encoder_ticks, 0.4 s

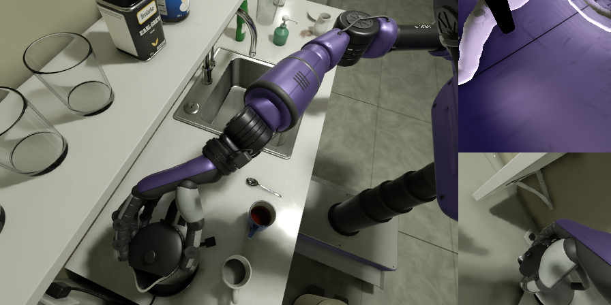R joints 94 -21 -90 52 -117 28 -78, 771 581 212, -17 85 -51, 98 18 -3, 109, tips 24 14 218, 36 145 220, 7 152 219, -22 153 213, -48 148 191. L joints 130 -18 72 108 85 108 90, 535 642 485, 0 0 -100, -100 0 0, 168, tips 26 19 216, 37 -182 218, 7 -183 219, -22 -184 213, -49 -181 180. Torso joints 428. Camera 633 565 753, 13 -46 -88, -93 -37 5
3114,1810,1019,2642,721,2363,1155,109,24,14,218,36,145,220,7,152,219,-22,153,213,-48,148,191,3528,1840,2863,3273,3021,3274,3074,168,26,19,216,37,-182,218,7,-183,219,-22,-184,213,-49,-181,180,428

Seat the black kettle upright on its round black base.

3111,1811,1018,2643,715,2356,1155,109,24,11,218,36,146,220,7,153,219,-22,155,213,-48,150,191,3527,1840,2863,3273,3021,3273,3074,168,26,19,216,37,-182,218,7,-183,219,-22,-184,213,-49,-181,180,429
